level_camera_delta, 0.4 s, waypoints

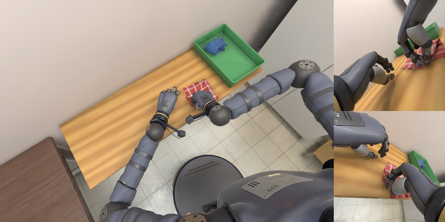R 130 734 299, -3 99 10, -27 -10 96, 0, tips 16 42 122, 23 55 125, 5 54 124, -9 41 58, -21 40 53. L 34 715 339, 24 72 65, -25 69 -68, 6, tips 15 -36 124, 24 -57 125, 6 -57 125, -10 -40 66, -21 -39 59. Base. Camera 751, -1 94 34, 100 1 0

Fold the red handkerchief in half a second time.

R502496500504498501500t503522490i498487495m500489495r499502497l500501499 L500500500500500500501t500500500i500500500m500500500r500500500l500500499 B500500500
